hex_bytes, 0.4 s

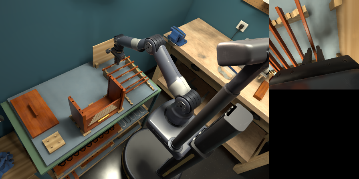R 37 1035 1016, 0 100 0, -67 0 75, 18. Base. Camera 1146, 14 79 59, 99 -17 0

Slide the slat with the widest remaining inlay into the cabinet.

800800800800800800FFE800800800
